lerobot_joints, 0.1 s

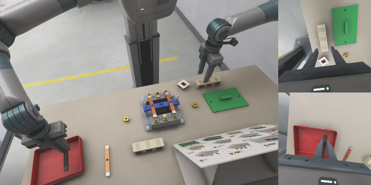R joints 77 75 -99 90 -94 68 18, 522 -589 67, 0 0 -100, 3 100 0, 15. L joints 76 38 -103 131 -112 82 -4, 414 146 81, 0 0 -100, 99 -17 0, 56. Torso joints 827. Base. Camera 851 -314 676, -61 15 -78, 34 94 -9
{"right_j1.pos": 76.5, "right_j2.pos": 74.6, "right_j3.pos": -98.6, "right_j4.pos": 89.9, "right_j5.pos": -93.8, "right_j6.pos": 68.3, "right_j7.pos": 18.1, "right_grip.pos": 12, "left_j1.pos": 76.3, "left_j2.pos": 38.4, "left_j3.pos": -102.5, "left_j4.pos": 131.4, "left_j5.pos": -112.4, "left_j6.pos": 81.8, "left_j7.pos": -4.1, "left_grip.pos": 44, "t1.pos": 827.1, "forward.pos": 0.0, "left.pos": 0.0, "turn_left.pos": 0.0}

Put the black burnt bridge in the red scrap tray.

{"right_j1.pos": 76.1, "right_j2.pos": 74.6, "right_j3.pos": -98.7, "right_j4.pos": 90.4, "right_j5.pos": -94.2, "right_j6.pos": 67.7, "right_j7.pos": 18.7, "right_grip.pos": 6, "left_j1.pos": 76.3, "left_j2.pos": 38.4, "left_j3.pos": -102.5, "left_j4.pos": 131.4, "left_j5.pos": -112.4, "left_j6.pos": 81.8, "left_j7.pos": -4.1, "left_grip.pos": 44, "t1.pos": 827.2, "forward.pos": 0.1, "left.pos": 0.0, "turn_left.pos": 0.0}
